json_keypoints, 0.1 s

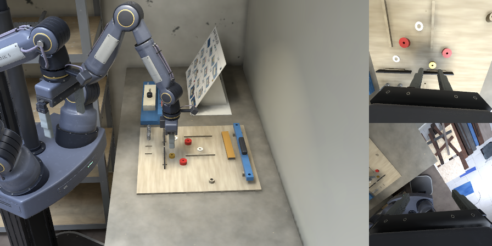R 380 -231 520, 0 0 -100, 0 -100 0, 110. L 376 326 81, 0 1 -100, 45 -89 -1, 36. Base. Camera 1055 -919 1138, -37 74 -56, 89 45 0
{"right": {"points": [380.6, -231.2, 640.2, 380.4, -166.3, 520.2, 380.4, -296.3, 520.3]}, "left": {"points": [376.5, 325.1, 201.0, 388.6, 301.0, 80.7, 363.6, 351.2, 81.3]}, "base": [0.0, 0.0, 0.000]}

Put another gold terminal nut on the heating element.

{"right": {"points": [380.5, -231.0, 640.2, 380.4, -166.0, 520.2, 380.4, -296.0, 520.2]}, "left": {"points": [379.1, 318.8, 190.3, 391.8, 294.4, 70.2, 366.2, 344.4, 70.5]}, "base": [0.1, 0.1, 0.000]}
